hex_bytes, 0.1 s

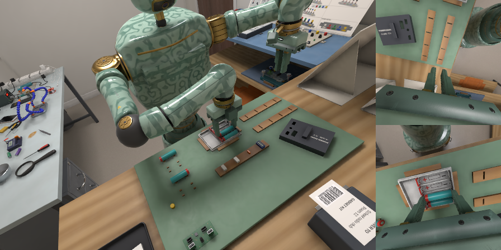R 43 482 462, -1 100 1, 88 0 48, 64. L 262 353 593, -1 100 0, -49 0 87, 14. Base. Camera 533, -14 68 72, 98 20 0

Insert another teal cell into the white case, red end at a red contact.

8008008008008008004AD800800800800800800E00800800800
